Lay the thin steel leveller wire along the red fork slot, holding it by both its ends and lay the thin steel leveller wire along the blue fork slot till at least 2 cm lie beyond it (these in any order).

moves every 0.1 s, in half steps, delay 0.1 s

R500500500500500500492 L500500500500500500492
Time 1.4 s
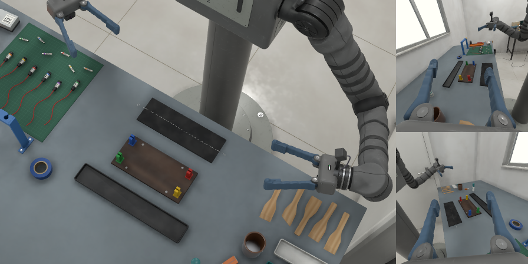C566 R443837468562510422423489438124e448876572 L555840383403511522525536590124e639869441

R503508497503500505500 L496508506498500496500
R506522489506498513476 L489520514495498489476
R510544480513498523500 L479538525490498478500
R516562473517498532468 L469554537484496470461
R522576468520496539500 L464564545481496465500
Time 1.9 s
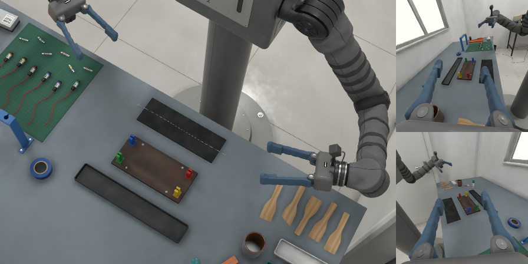C566 R444841466561517423424486436095e446875573 L553844386404519521527538589089e640869442

R526582466524496542479 L460572552481496460480
R531586468525496544500e453468502 L458576552483498459500e522488519
R537588470527496543473e452470496 L458578552482498457473e518488511
R542590472527494543500e450472488 L459582554484498457500
R546592472528494542470e445472477 L459584554486498456470
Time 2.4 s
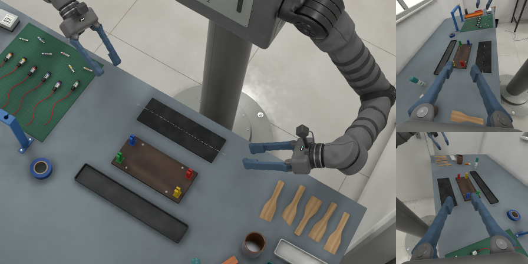C566 R451858459554547430432476431040e437869574 L545859396413547515536540584040e644867447

R553596476530494541500e444474464 L459588554488498455500
R559598479531494538500e445482448 L460592556490500454500
R565602483534494535500e453490432 L458596557495500452500
R568606486538494529500e462502414 L459602559501500451500
R566602489537494523500e475512408 L464600554508500455500
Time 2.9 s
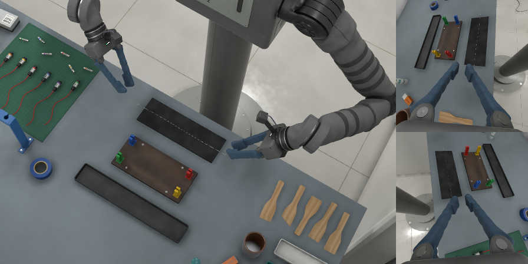C566 R462878454541574446443475422017e427865566 L536878407433573511548531582017e646863441

R558592493535494513500 L471594547513500461500
R546572494530496504500 L479578536516500468500
R531552496523498498500 L485558525516500477500
R519532498516498497500 L492536515513502485500
hold
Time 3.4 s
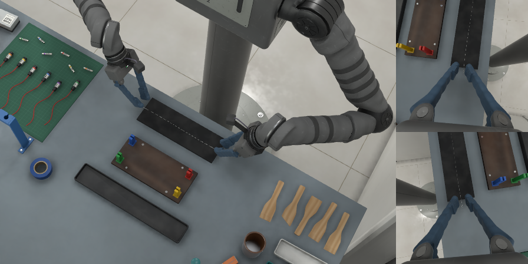C566 R472894453537586465447489416017e424867551 L530894415452586518553512584017e638863429

R504506498504500498500
hold
R500500500
hold
R500502500 L500504500
R497514499503498497500 L501514502504498498500e498510510
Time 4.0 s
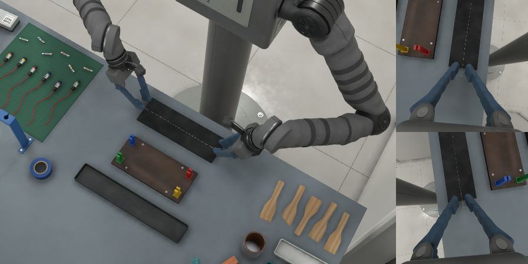C566 R473896452538586467447492416017e424868549 L530896416454587521554508584017e636863427

R497526499505498496500 L503524503505498497500
R497530499506498495500 L503528503507496497500
R498528501507498497500 L503528501507498497500
R500524500 L501524502
R500520500 L500520500
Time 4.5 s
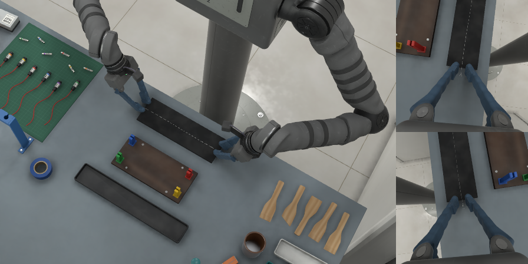C566 R473900452541587471448496415017e425868548 L531900416455586523553504585017e636865429

R500514500
L500508500
hold
R500506500500500500483 L500504500499500498483
hold
hold
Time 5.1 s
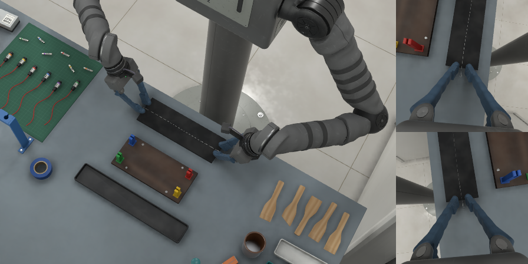C566 R473902452541587472448497415017e425869548 L531902417456587524553503585017e635865429

hold
hold
hold
hold
hold
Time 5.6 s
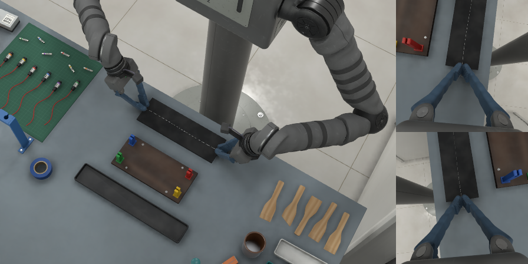C566 R473902452541587472448497415000e425869548 L531902417456587524553503585000e635865429

R499498498 L500498500
R497488499 L502488499
R498478501 L502478499
R498478501 L501478497
hold
hold
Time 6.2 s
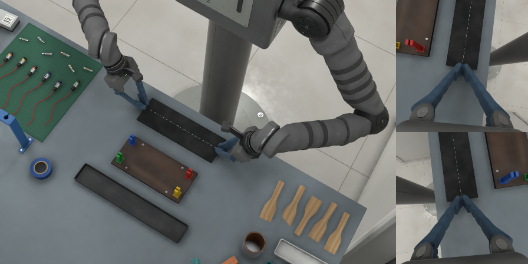C566 R473900452541587471448497415000e424868548 L531900417456587524553504585000e636864428

L502498499
R498500501
hold
R497492499e502502499 L501492497
R493478494498500501500e498500492 L497478493498500501500
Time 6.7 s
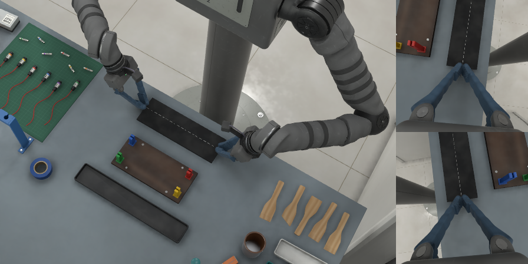C566 R473899452541586471448497415000e424868548 L531899416456587524553503585000e636864428

R488462484496500502500 L492462482496500502500
R479448470494500505500 L483450468493500503500e479494470
R470444454490500507500 L474446453492500506500
R459448440488500508500 L462448438488500508500
R451458428485500509500 L455458426485498509500
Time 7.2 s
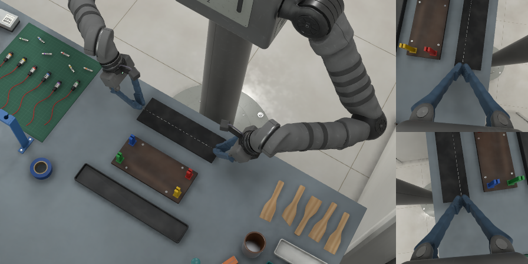C566 R469891447539586468448492415000e422867543 L528891411454586521553508585000e633863423

R448472421483500510500 L451470419483498510500e457500465
R450486422483500510500e484484461 L451486419483498510500e460506475
R454500429485500509500e487486471 L457498425485500509500e464508484
R462508443488502508500 L465508439486500509500
R471512456490502507500 L475512456
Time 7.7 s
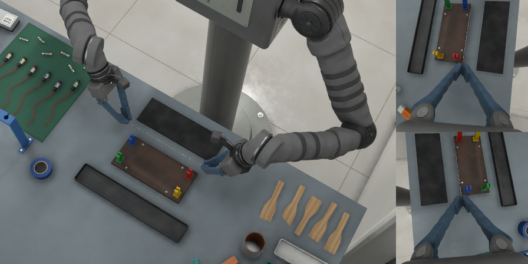C566 R460887432534585459449480416000e418863534 L518887396449585512552520583000e625863416

R481510474 L485512472493500503500
hold
R494504496
hold
hold
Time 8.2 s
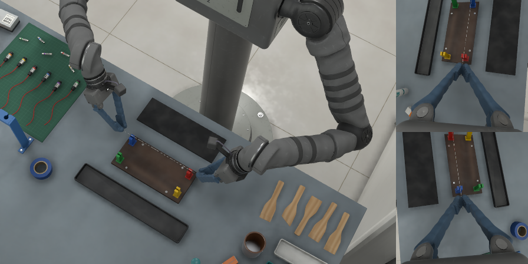C566 R457889427532584456449476417000e418863532 L515888392447584509551524582000e622864416

hold
R498504501 L501504497
R498508501 L502508499
R498512501 L502512499
R498516501 L502516499
R498518501 L502518499
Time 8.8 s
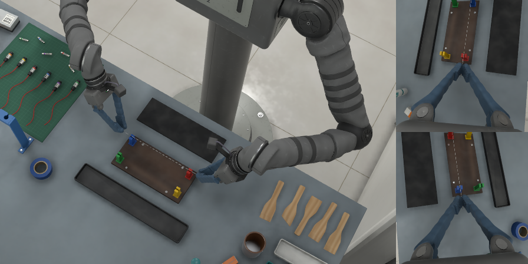C566 R457890427532584456449476417000e418864532 L515890392447584509551524582000e622864416

R498518501 L502520499
R498516501 L502518499
R498514501 L502516499
hold
hold
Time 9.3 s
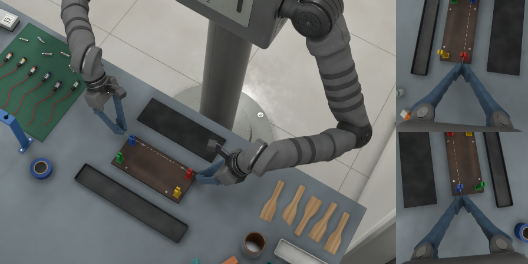C566 R457893427532584456449476417000e419865533 L515893392447584509551524582000e623865418

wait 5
R498500501500500500524 L499500498500500500524
hold
hold
hold
hold
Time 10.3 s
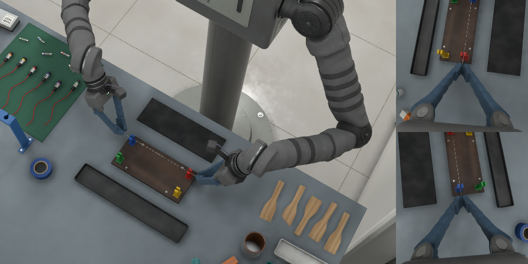C566 R457894427532584456449476417000e420865534 L515893391447584509551524582000e622866418

hold
L501500502
hold
hold
hold
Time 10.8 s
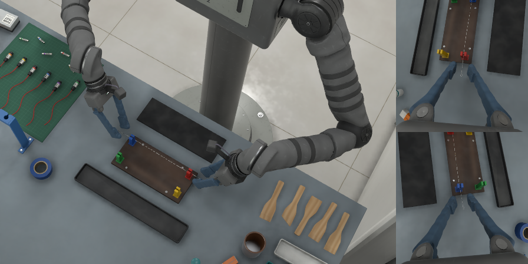C566 R457894427532584456449476417030e420865534 L515893391447584509551524582030e623865418

R499496503 L504494498
R494484507 L508482498
R491462513 L514462498e509488491
R488438517 L519438498e509478482
R490420516 L521422497e508472474
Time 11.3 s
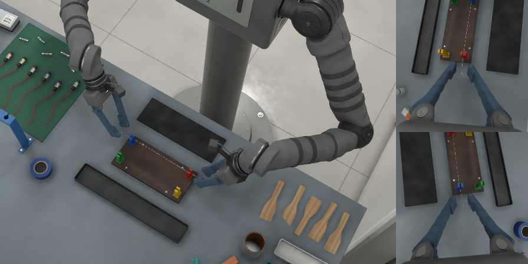C566 R456891428532584456449476417030e418864534 L517891391447584509551524582030e623864417

R492414510 L514414498
R494420507 L510420498
R497436503e481476478 L504434500
R499454503 L502454499
hold
